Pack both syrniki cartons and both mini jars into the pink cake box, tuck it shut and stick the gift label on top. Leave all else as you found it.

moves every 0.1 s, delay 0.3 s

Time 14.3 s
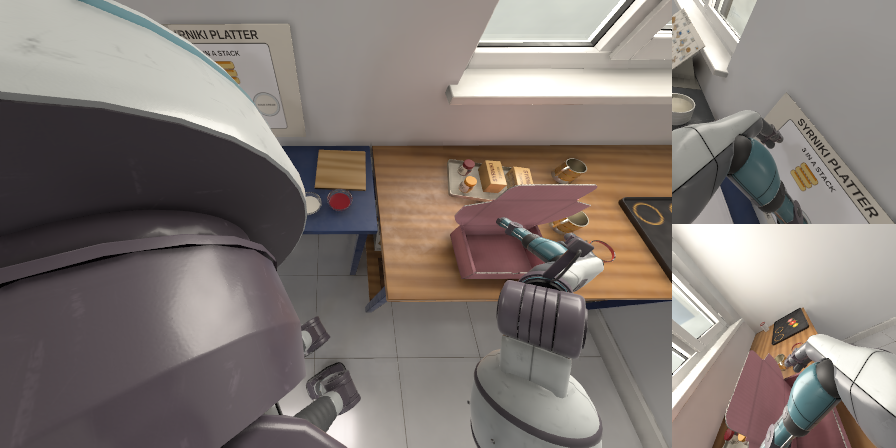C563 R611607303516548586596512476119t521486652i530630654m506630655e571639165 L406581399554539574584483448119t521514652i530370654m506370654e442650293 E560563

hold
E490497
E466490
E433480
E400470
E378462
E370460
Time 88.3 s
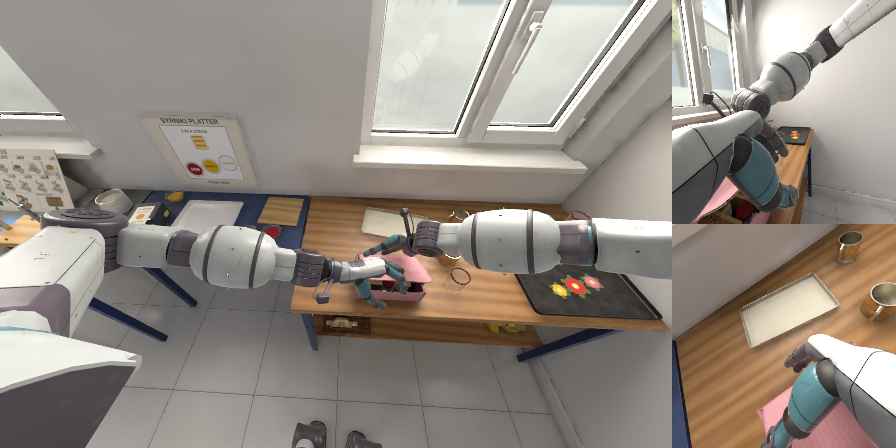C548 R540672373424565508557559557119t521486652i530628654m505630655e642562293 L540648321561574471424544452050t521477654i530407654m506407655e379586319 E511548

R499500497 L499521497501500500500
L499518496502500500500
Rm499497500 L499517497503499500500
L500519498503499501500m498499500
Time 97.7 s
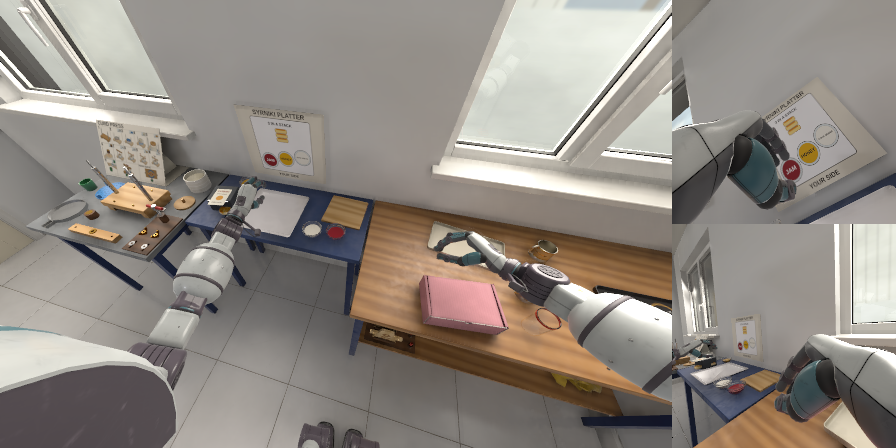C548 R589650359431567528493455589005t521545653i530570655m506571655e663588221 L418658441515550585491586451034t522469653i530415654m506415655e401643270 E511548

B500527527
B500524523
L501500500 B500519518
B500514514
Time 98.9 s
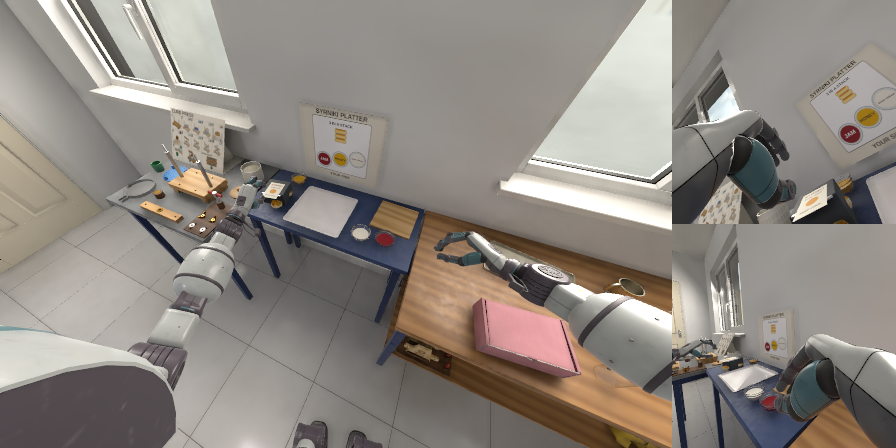C548 R589650359431567528493455589005t521545653i530570655m506571655e663588222 L418658441515550585491586451034t522469653i530415654m506415655e400643270 E511548

L499525514500503500500
L499531517500503500500
L498529517500503500500
L498529517500503500500
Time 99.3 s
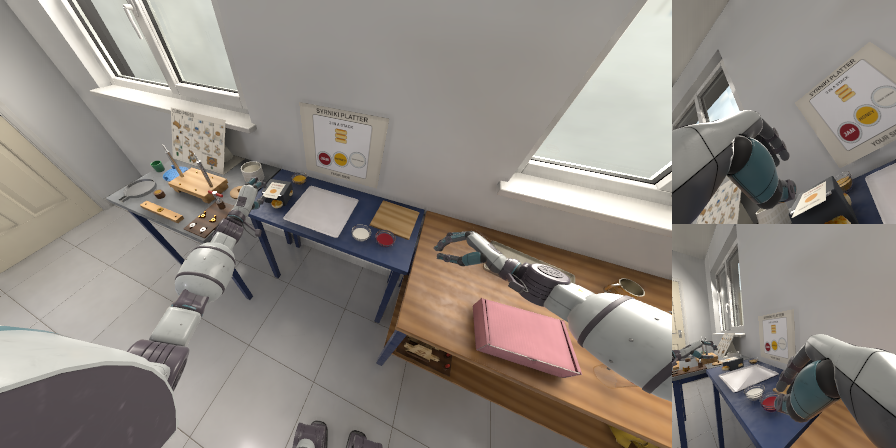C548 R589650359431567528493455589005t521545653i530570655m506571655e663588222 L418663444516550585490587451034t522469653i530415654m506415655e402642275 E511548

L498526518500503500500
L501518517
L502509517499501500500
L504503517
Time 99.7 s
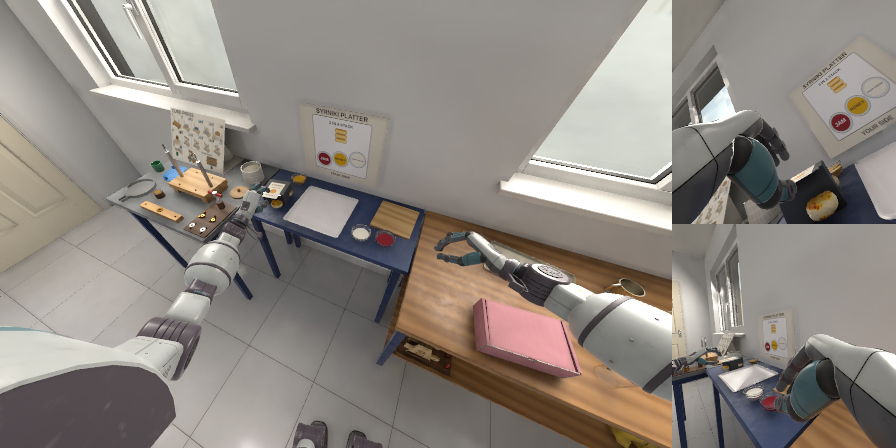C548 R589650359431567528493455589005t521545653i530570655m506571655e663588222 L417675451520549585488587452034t522469653i530415654m506415655e407638287 E511548

L504501516
L503500510
hold
hold
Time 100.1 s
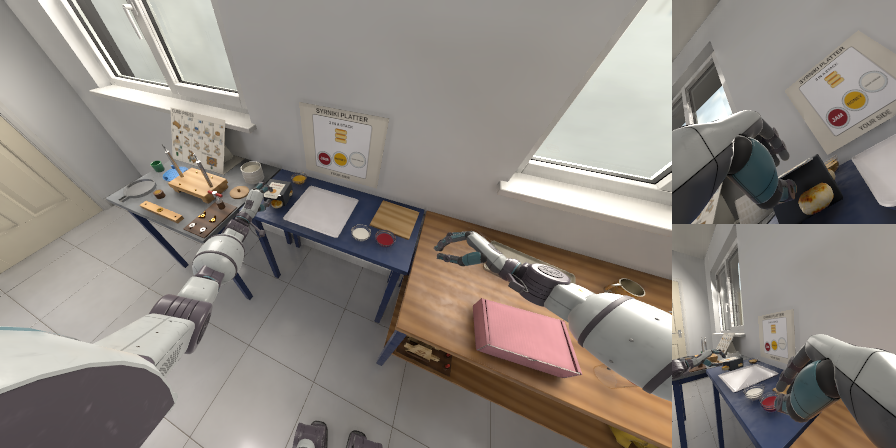C548 R589650359431567528493455589005t521545653i530570655m506571655e663588221 L419678458521549584488587452034t522469653i530415654m506415655e411634297 E511548

hold
hold
hold
R501500500
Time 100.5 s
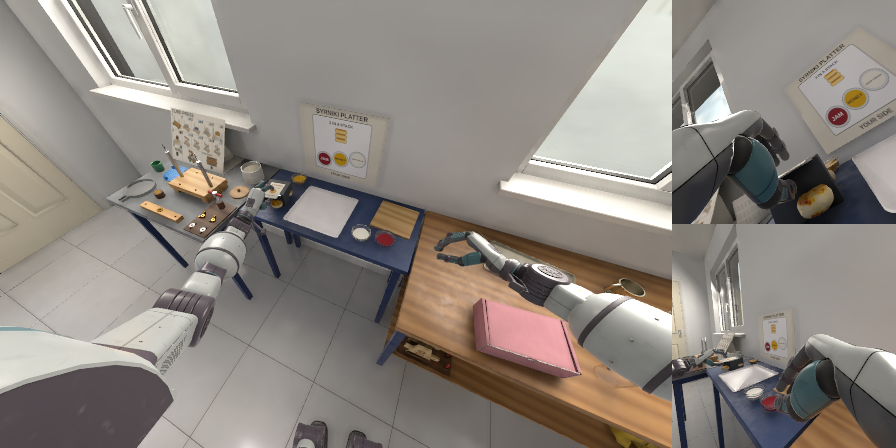C548 R589650359431567528493455589005t521545653i530570655m506571655e663588222 L419677459521550584488587452034t522469653i530415654m506415655e411633298 E511548

R501500500
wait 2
R484502518500496500500e494511521 Lt500497500i500503500m500504499
R469504535500492500500e488517543 Lt500496500i500504500m500506499
R461505544500491500500e485516555 Li500504500
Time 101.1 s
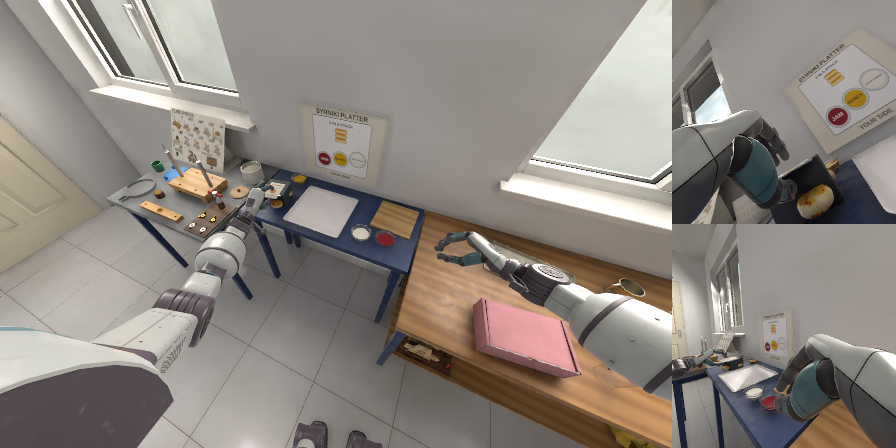C548 R589650359431567528493455589005t521545653i530570655m506571655e663588221 L419677459521550584488587452034t522469653i530415654m506415655e411633298 E511548

R462503545500491499500e483512556 Lt500497500i500504500m500505500
R461504542500491499500e480511556 Lt500497500i500504500m500504500
R462503541500491500500e477510555 Lt499497500i500504500m500504500
R463503541500491500500e473509555 Lt499497500i500504500m500504500
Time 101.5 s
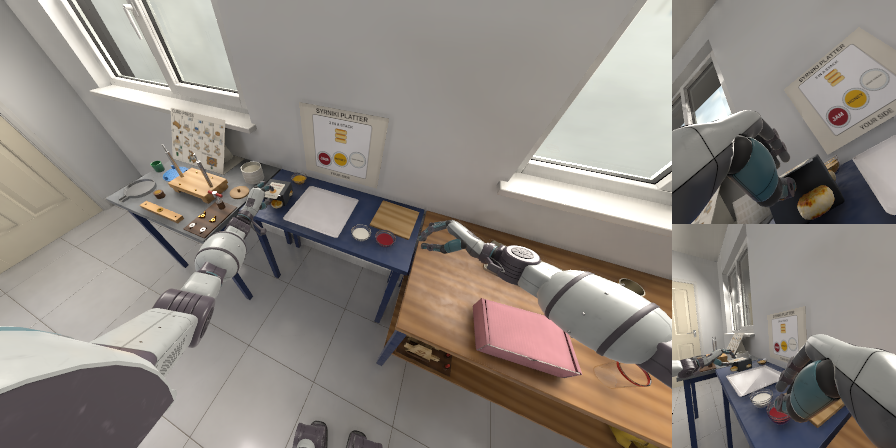C548 R574652375428567519482455588005t521545653i530570655m506571655e656595242 L419678459521550584488587451025t522465653i530419654m506421654e411633297 E511548

R463504542500491499500e469508554 Lt500496500i500504500m500504500
R462503543500492499500 Lt500496500i500504500m500504500
R462504542500492499500 Lt500496500i500504500m500504500
R462504542500491499500 Lt500496500i500505500m500504500
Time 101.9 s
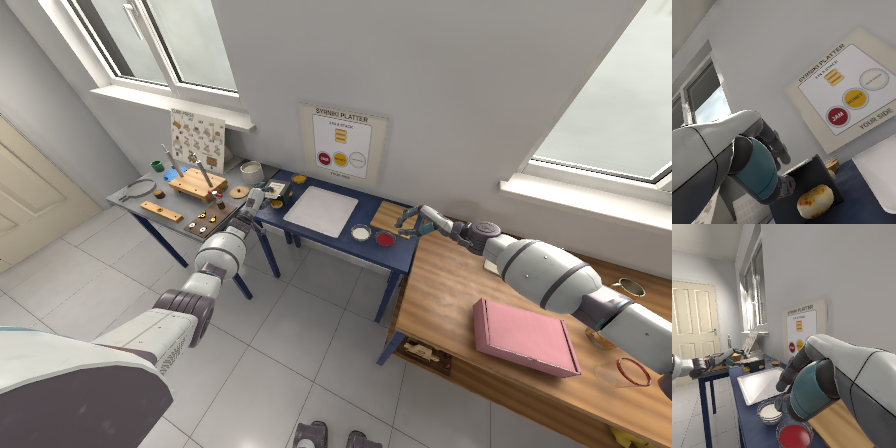C548 R558653392426566509470455584005t521545653i530570655m506571655e644600266 L419677459521550584488587452016t521461653i530424654m506426654e411634298 E511548

R462503542501491499500 Lt500496500i500505500m500504500
R465502539501492499500 Lt500496500i500505500m500504500
R469504533500494499500 Lt500496500i500505500m500504500
R479502523500496499500 Lt500496500i500505500m500504500
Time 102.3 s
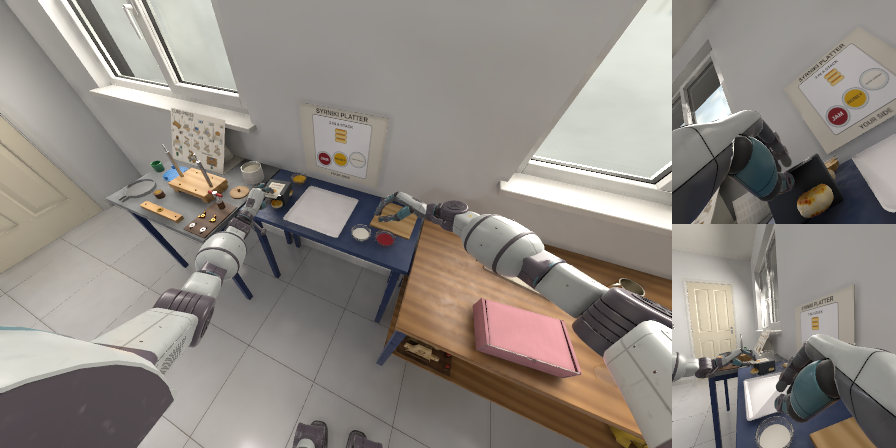C548 R542655410425567499459455579005t521545653i530570655m506571655e625602289 L419677459521550584488587452006t522456653i530430655m506431654e411633298 E511548

R488501512 Lt500499500i500501500m500500499
R497500505500500500500 Lt500496499i500502499m500501499
R500500502500500500500 L500500500t500493497i500504497m500502498
L500495500t501492497i500506497m500503499
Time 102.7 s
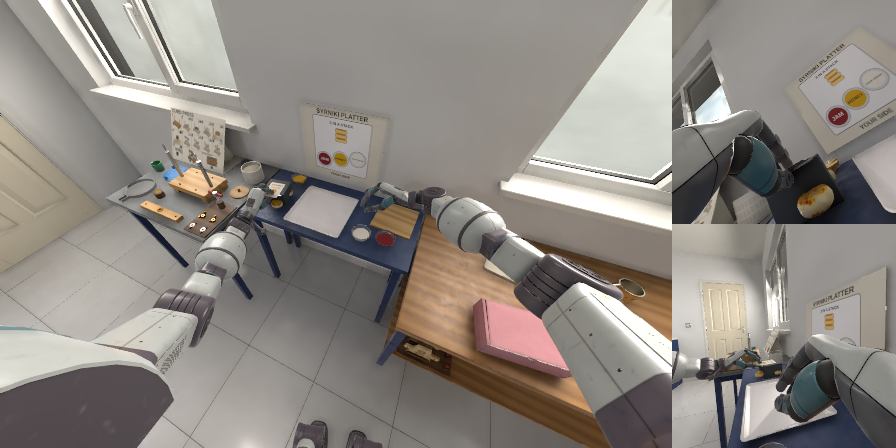C548 R532656420426567493453455576005t521545653i530570655m506571655e610601302 L419678459521550584488587452001t522454654i530433655m506433655e412634298 E511548

L500490500t501492498i500507498m500504499
L500486499t501492498i500505499
L500483498
L500478497i499505498m500504499
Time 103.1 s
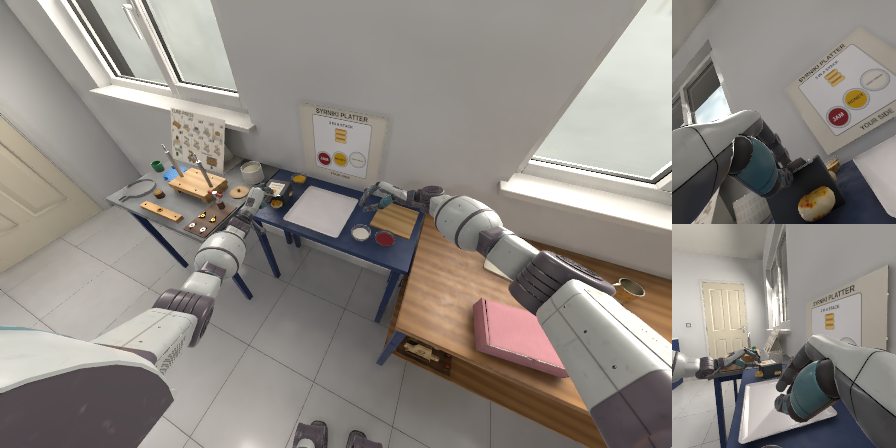C548 R532656420426567493453455576005t521545653i530570655m506571655e609601302 L419676459521550584488587451000t522452653i530434654m506434654e410634297 E511548

L499472495
L499466494i499504499m500503499
L501466492500500500500t501495499i500503499m501502499
L510470487499498500500
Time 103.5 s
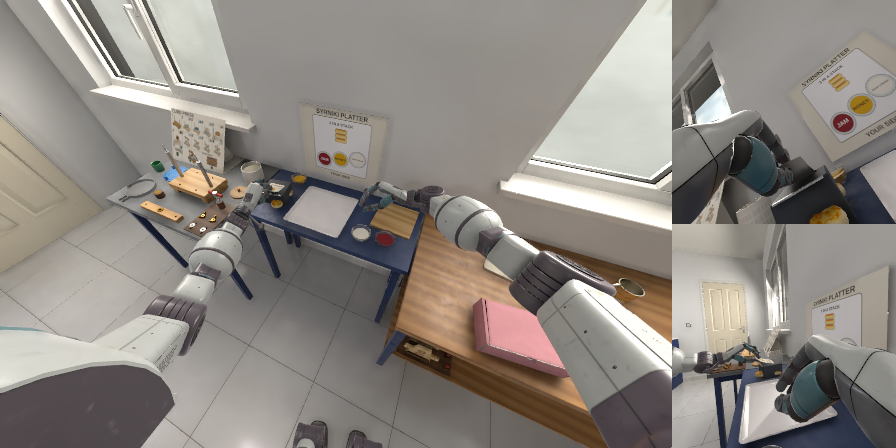C548 R532656420426567493453455576005t521545653i530570655m506571655e609601302 L418666458521550584488586451000t522452653i530435654m505435654e405634292 E511548

L520476483497496500500
L534485479496494501500
L544492476495492501500t500494498i500504499
L549498473494492501500t500495498
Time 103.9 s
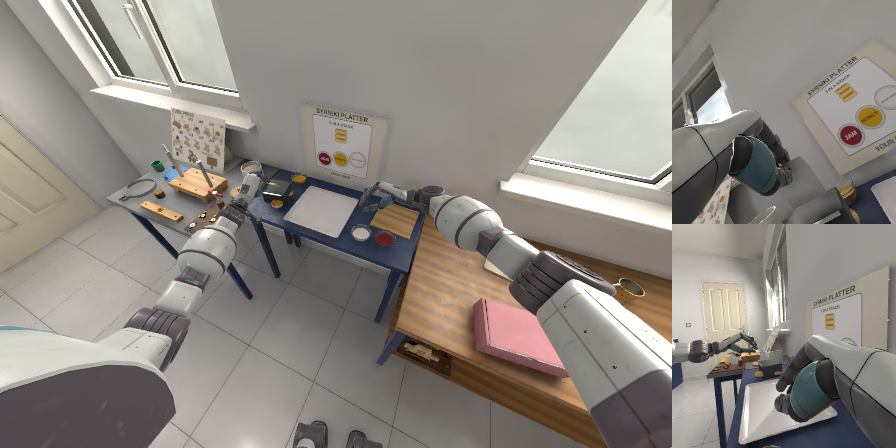C548 R532656420426567493453455576005t521545653i530570655m506571655e609601303 L423654453518553583489585449000t522452653i530435654m506435654e399637283 E511548

L549497473495491501500
L548497473496491501500i500503499e555526474
L548498473496491500500
L548497473497491500500
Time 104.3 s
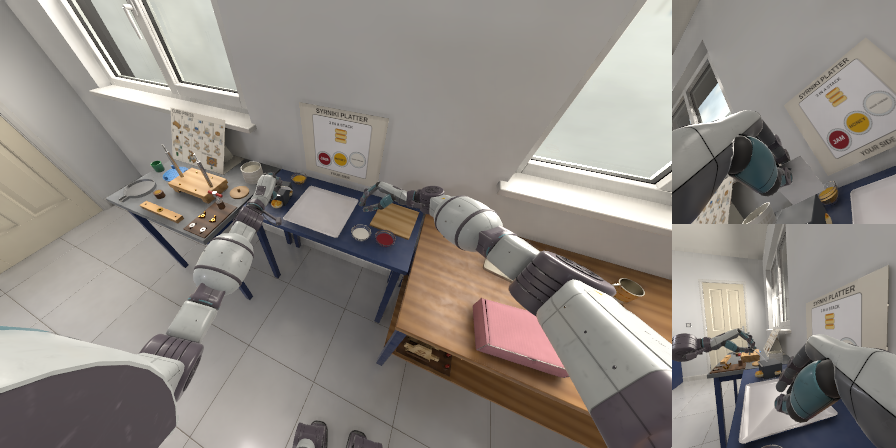C548 R532656420426567493453455576005t521545653i530570655m506571655e609601303 L441652442508559580495580441000t522452653i530435655m506435654e413647272 E511548

L549498473497491500500t500494498
L549499473498491501500t501493498i499504498e576511473
L548499473500491501500t501492498e567505474
L549499473501491500500m500503498e559501475
